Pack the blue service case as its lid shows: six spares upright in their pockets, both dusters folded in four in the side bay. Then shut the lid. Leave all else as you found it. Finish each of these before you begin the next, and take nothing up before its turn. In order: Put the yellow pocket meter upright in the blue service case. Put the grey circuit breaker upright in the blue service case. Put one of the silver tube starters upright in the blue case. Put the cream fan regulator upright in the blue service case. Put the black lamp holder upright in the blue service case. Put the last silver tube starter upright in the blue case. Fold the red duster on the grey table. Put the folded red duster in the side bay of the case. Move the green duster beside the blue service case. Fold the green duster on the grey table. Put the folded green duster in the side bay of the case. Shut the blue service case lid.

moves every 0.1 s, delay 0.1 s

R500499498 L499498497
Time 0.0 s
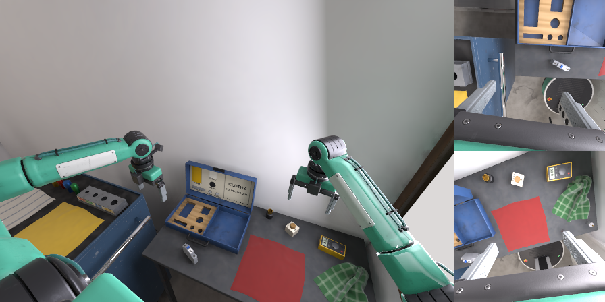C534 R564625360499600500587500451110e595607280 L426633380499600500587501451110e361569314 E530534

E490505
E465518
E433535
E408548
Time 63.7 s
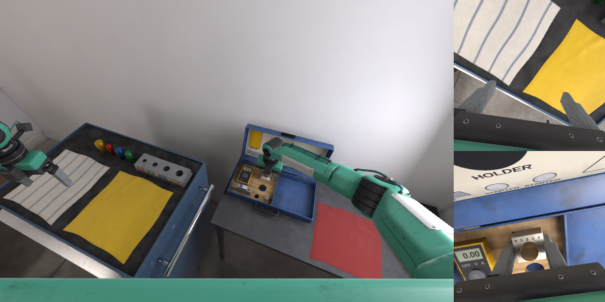C549 R544699382500600501593500464045e596613310 L361628328499600500600501501110e336562238 E500549

R501499499500500500500
hold
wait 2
R501499499500500500515
R501499499500500500506
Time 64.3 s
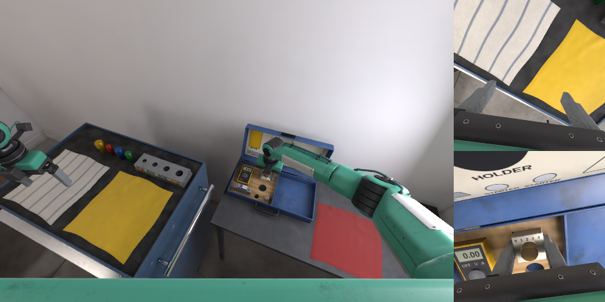C549 R544699382500600500593500464045e596613310 L361628328499600500600501501110e336561238 E500549

hold
hold
R500495499
R501484499
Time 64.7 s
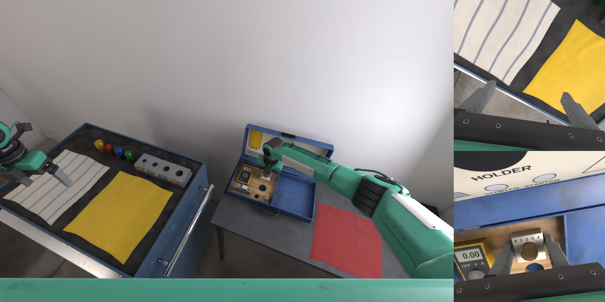C549 R544699382500600500593500464051e596613310 L361628327499600500600501501110e336562238 E500549

R501470499
R501456499
R501447499
R502444499e515478507
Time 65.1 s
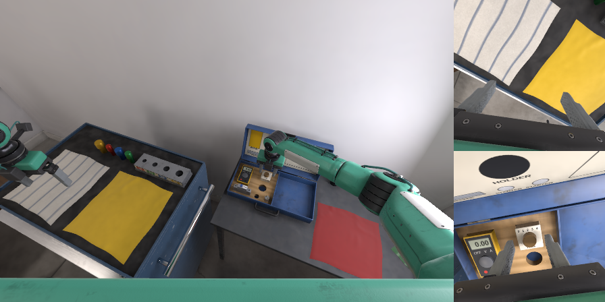C549 R544688381500600501593500464051e601609310 L361628327499600500600501501110e336562238 E500549

R503446499e514477507
R511449496e518479502
R523456492500501500503e525481494
R538471486501501499500
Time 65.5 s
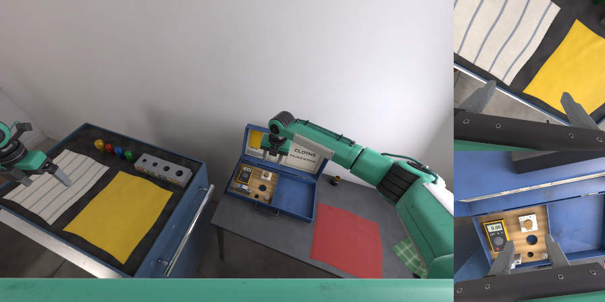C549 R545667381500600501593500464051e609600312 L361628327499600500600501501110e336562238 E500549

R549486483502500499503
R554496481502500499500
R554499481502500499500
R553500481502500499500
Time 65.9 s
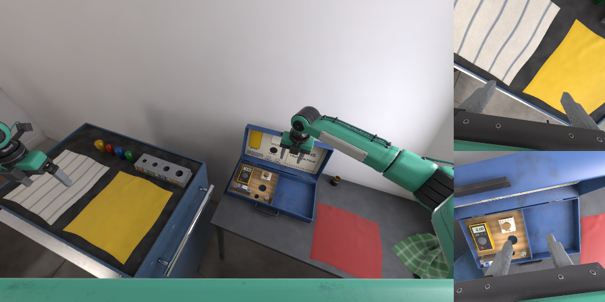C549 R565657375502600504593500463056e625595302 L361628328499600500600501501110e336561238 E500549

R554499481502500499504
R553500481502500499500e530485468
R553499483502500499503e527483470
R554499486502500499500e523484471
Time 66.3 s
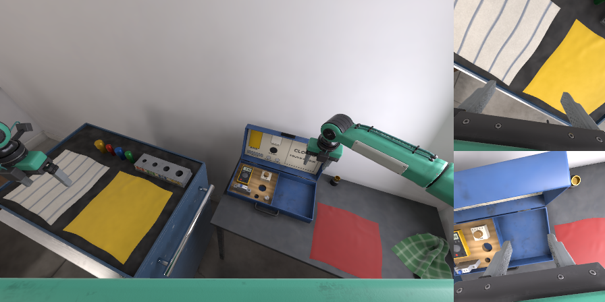C549 R585657368503600507593500464060e639590288 L360628328499600500600501501110e336561238 E500549

R554499493502500499500
R553500505
R551501516501500500500
R545504526502500499500
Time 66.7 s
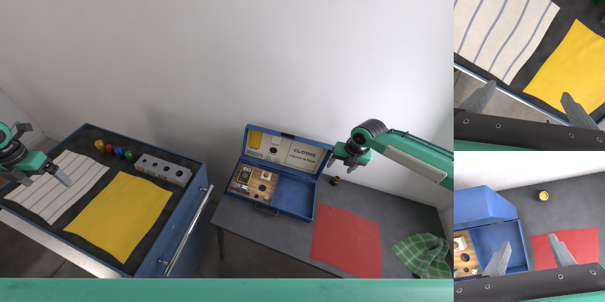C549 R610657366504599510593500464063e647584278 L360628328499600500600501501110e336561239 E500549

R538512529
R527529523
R517543514
R507551506e484520514
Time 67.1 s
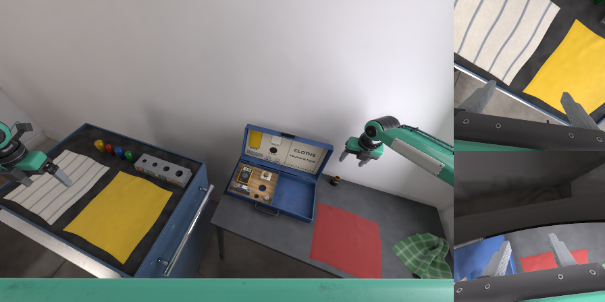C549 R627663377504599511593500463063e644587282 L360628328499600500600501501110e336561238 E500549

R502551501
R499539499
R499527498
R499512498
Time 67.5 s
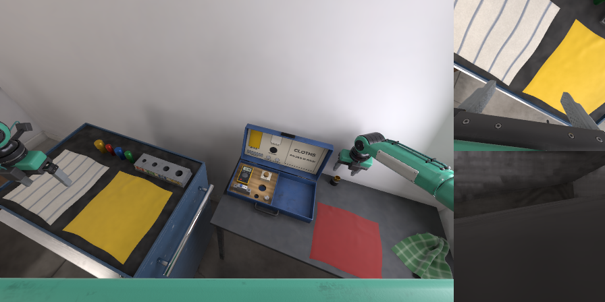C549 R629683379505599511593500463063e638595286 L360628328499600500600501501110e336562238 E500549

R500503498
hold
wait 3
R499499499
hold
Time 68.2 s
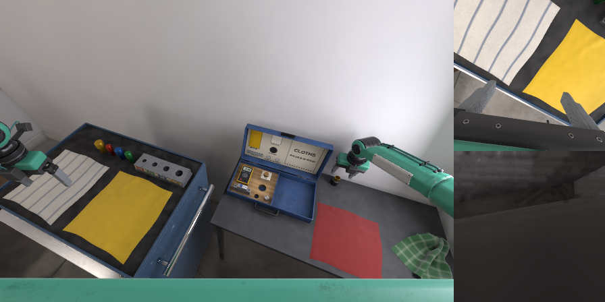C549 R629687378505599512593500463063e637597286 L360628328499600500600501501110e336561238 E500549

hold
R499510499
R498521498
R497526498
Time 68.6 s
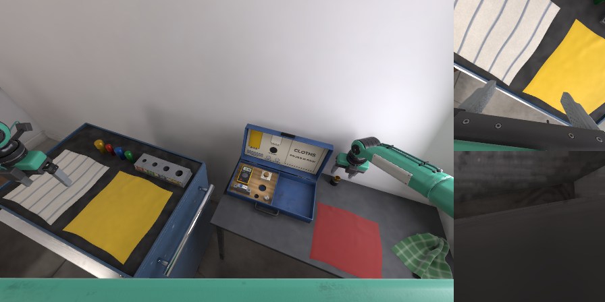C549 R629688379505599512593500463063e636597287 L360628328499600500600501501110e336561238 E500549

R499525499
R500521498
R501514498
R500506499
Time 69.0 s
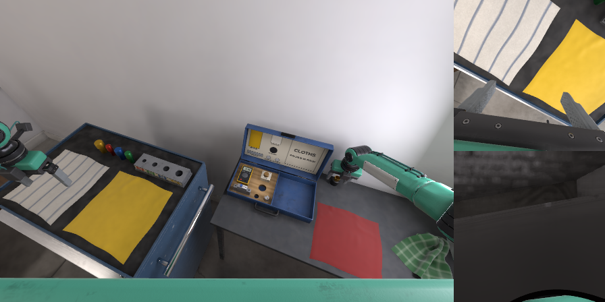C549 R628699378505599511593500463063e632603288 L360628328499600500600501501110e336561238 E500549

hold
hold
R500499499500500500460
R501499499500500500460
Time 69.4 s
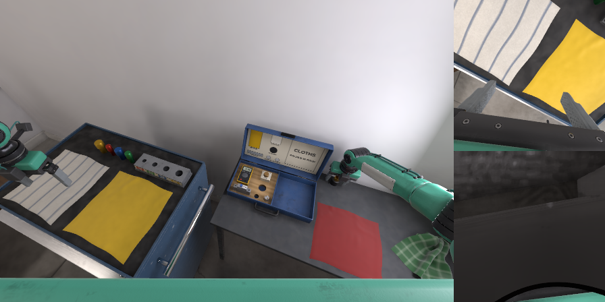C549 R628701378505599512593500463063e631604289 L360628328499600500600501501110e336561238 E500549

R501499499500500500460
R500499499500500500460
hold
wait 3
R500485499
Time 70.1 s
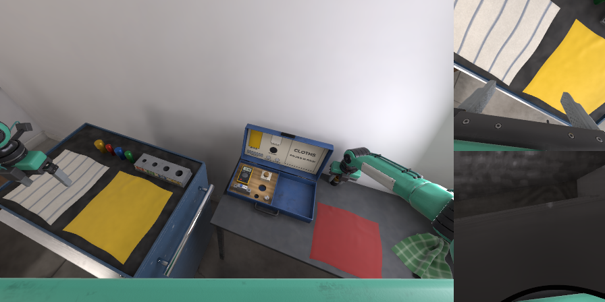C549 R628701378505599512593500463034e631604289 L360628328499600500600501501110e336561238 E500549

R500469499
R501453500e518477494
R500446500e518474494
R501442499e517474494
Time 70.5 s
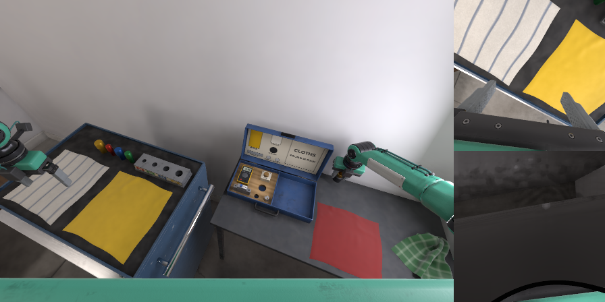C549 R627690378505599512593499463034e636598286 L360628328499600500600501501110e336562238 E500549

R500443498e515475494
R494444496
R486449491
R472465483
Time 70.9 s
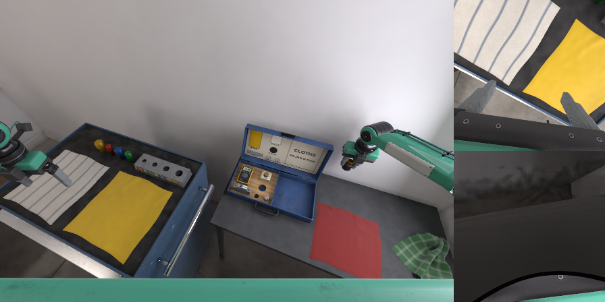C549 R627668378505599512593499463034e643587283 L360628328499600500600501501110e336561238 E500549

R459482477
R449494479
R445498485
R443500492500500501500
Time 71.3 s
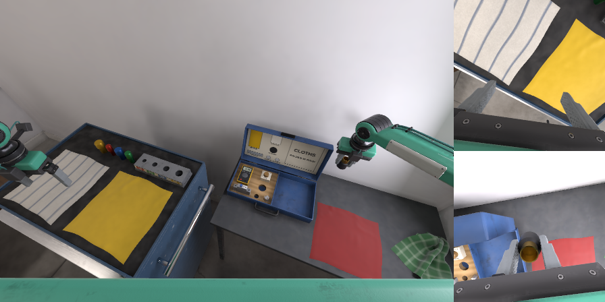C549 R611656370505599512593499463034e646585280 L360628328499600500600501501110e336561239 E500549

R443500497e484511521
R442500499e480512525
R442499500e477513527
R444499499e475514526
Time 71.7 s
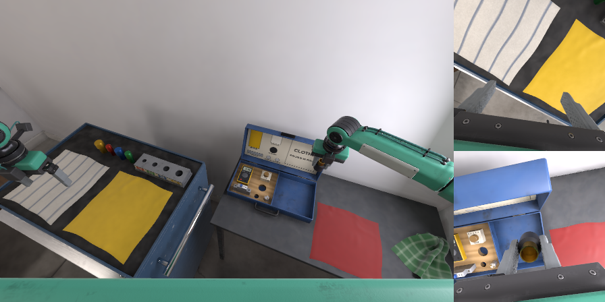C549 R586656368505599512593500463034e640589287 L360628328499600500600501501110e336561238 E500549

R444499499e472514527
R444499500e469514527
R444500500e467514527
R446504499e465514525
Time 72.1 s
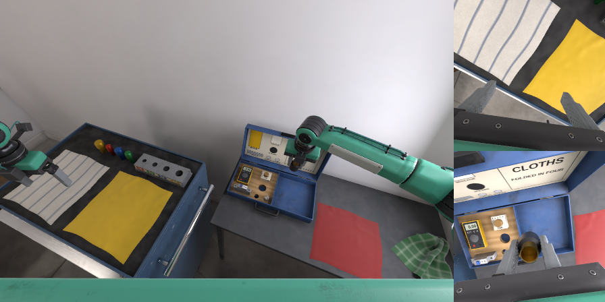C549 R562656367505599511593500463034e628595298 L360628328499600500600501501110e336561238 E500549

R450510499e465515521
R464519499e472515513
R480527499e481515505
R492531499e488514500
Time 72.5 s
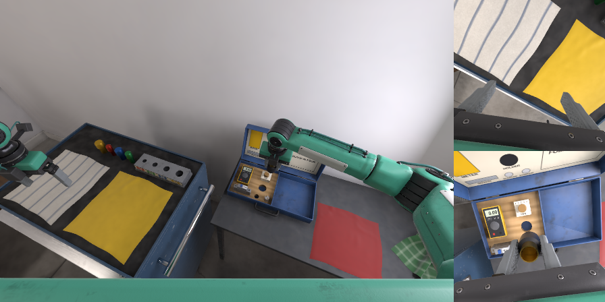C549 R541661367505599511593499464034e615602307 L361628328499600500600501501110e336561238 E500549

R498532499501500501500e491513497
R501534498e492513496
R501534499
R501534499
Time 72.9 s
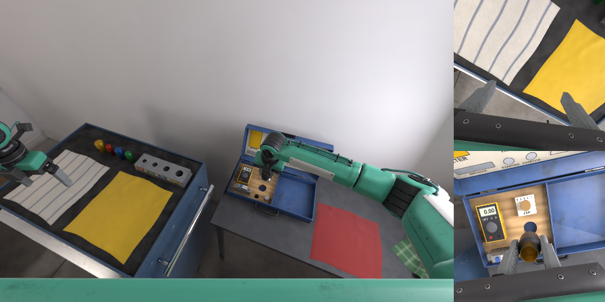C549 R539675367504599511593500463034e610607306 L361628328499600500600501501110e336561238 E500549

R500532499
R501529498
R501525498
R501514499
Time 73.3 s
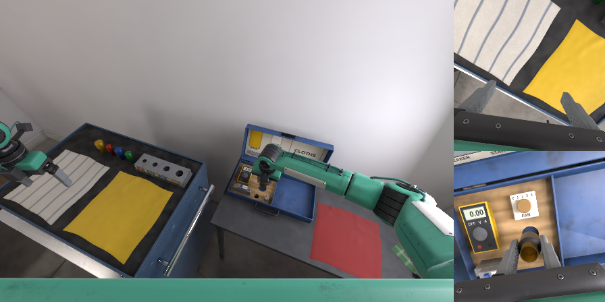C549 R539689367504599511593500463034e607613304 L361628328499600500600501501110e336561238 E500549

hold
hold
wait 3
R502499499
hold
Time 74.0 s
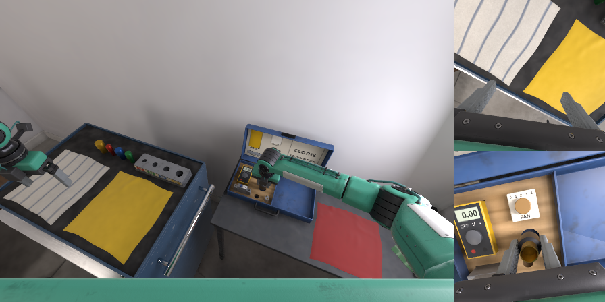C549 R539693367504599512593500463034e606615303 L361628328499600500600501501110e336561238 E500549

hold
hold
R501500499
R501502499
R501504499
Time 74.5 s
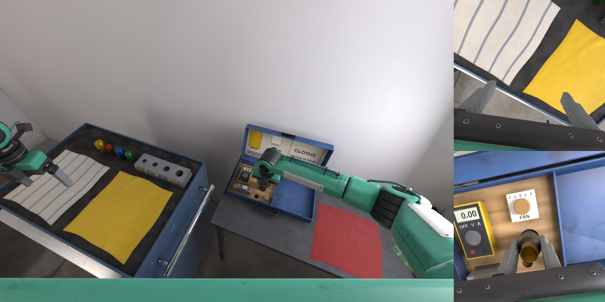C549 R539693367504599512593500463034e606615303 L361628328499600500600501501110e336561238 E500549

R501505499
R501506498
R500505498
R500505499
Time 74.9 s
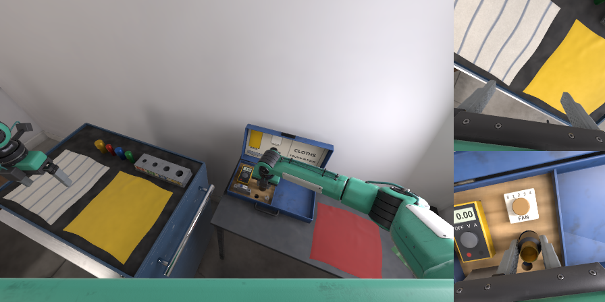C549 R539696367504599512593500463034e605616303 L361628328499600500600501501110e336561238 E500549

R501505499
R501506498e496500503
R501505498
R501505498
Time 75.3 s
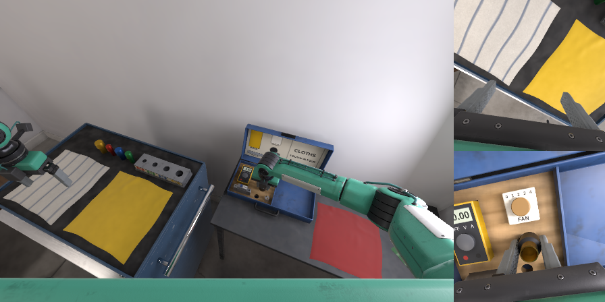C549 R539699367504599512593500463034e605616302 L361628327499600500600501501110e336561238 E500549

R500504498
hold
R501502498
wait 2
R501499499500500500500
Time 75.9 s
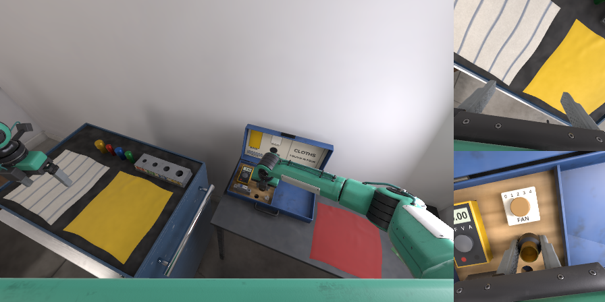C549 R539700368504599512593501463034e604616303 L361628328499600500600501501110e336561239 E500549

hold
hold
hold
R501499499500500500515
R501499499500500500507
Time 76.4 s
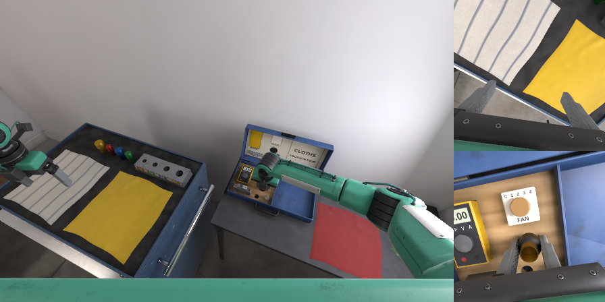C549 R539700367504599512593501463035e604616303 L361628328499600500600501501110e336561238 E500549

hold
hold
R500497499
R500487499
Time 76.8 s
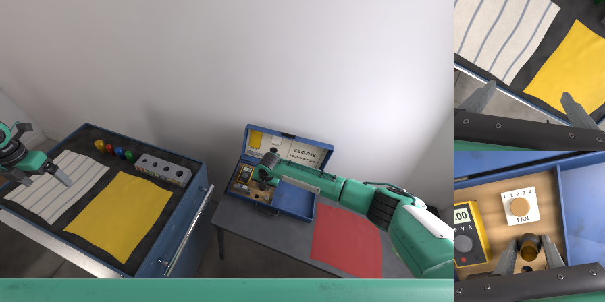C549 R539700367504599512593500463041e604616303 L361628328499600500600501501110e336561238 E500549

R503475497500501499500
R515470489500504499500
R528472481500508500500
R539482473500511500500
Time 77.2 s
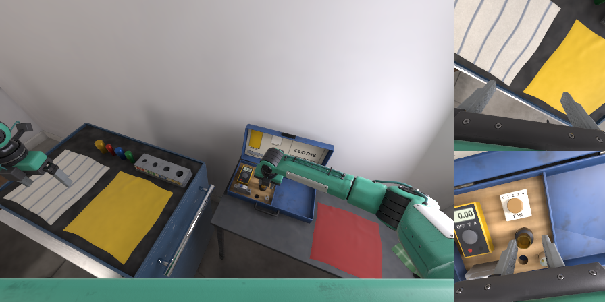C549 R543690364506599512591500460041e609614302 L361628327499600500600501501110e337561238 E500549

R544494468500513500504e537490474
R547499466500514500500
R547500467500514500500
R546500467500514499500
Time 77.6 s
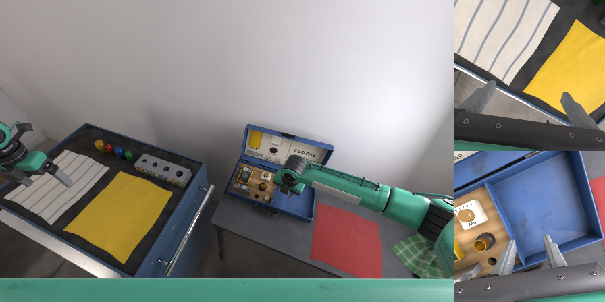C549 R561687352508599511582500443045e625609291 L360628328499600500600501501110e336561238 E500549

R546500466500514499500
R546500467500513500500
R547500467500513500503e528478469
R545499468500514499500
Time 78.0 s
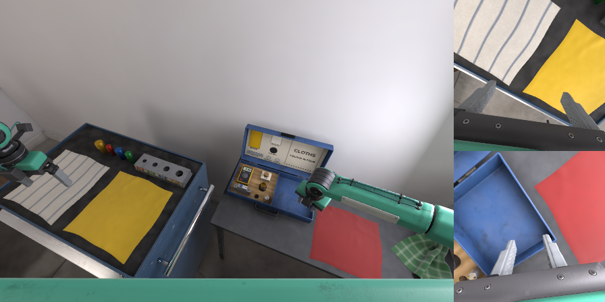C549 R581687338510599509569499427045e639603276 L360628328499600500600501501110e336561239 E500549

R546499467500514499496
R546500466500513500500
R546500466500514500500
R545500466500514499500
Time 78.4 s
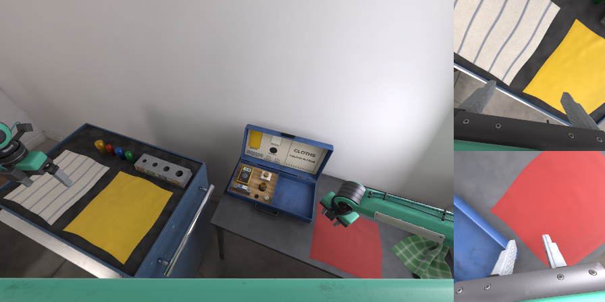C549 R601687324513599507552499415044e650592262 L360628328499600500600501501110e336561239 E500549

R545499467500513499500
R546499467500513500500
R546499467500513500500
R546499466500514499504
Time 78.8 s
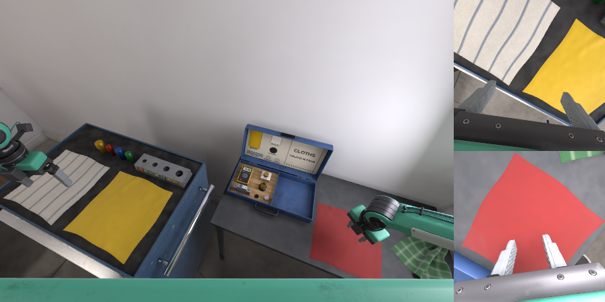C549 R620687311515599504534499406044e657579250 L360628328499600500600501501110e336560239 E500549

R546500466500514499500
R544500467500513500500
R545499467500513500500
R545499466500514499500
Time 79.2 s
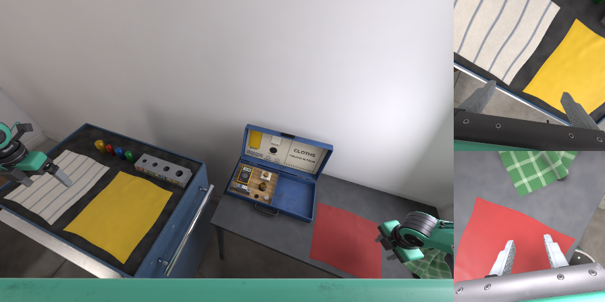C549 R640687297516599501514499401048e660565242 L360628328499600500600501501110e336560239 E500549

R545499466500514499500
R545499467501513500500
R544499467501513500500
R545499466500514499500
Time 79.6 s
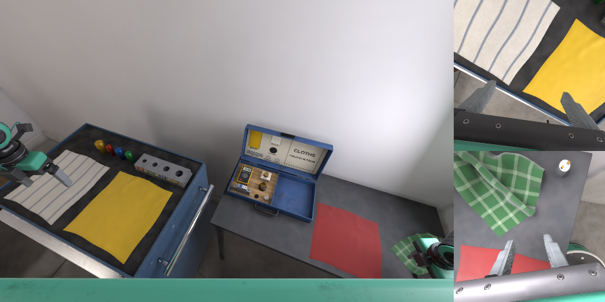C549 R659687283517599499493500400048e661554238 L360628328499600500600501501110e336560239 E500549

R545499466500514499500
R544499467500513500500
R542499468500513500500
R533500474500510499500e500500496
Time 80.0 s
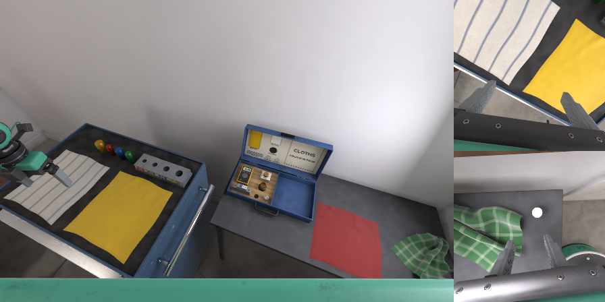C549 R679687269516599495473500404048e660547237 L360628328499600500600501501110e336560239 E500549

R523500482500507499500
R512499491
hold
R500499499
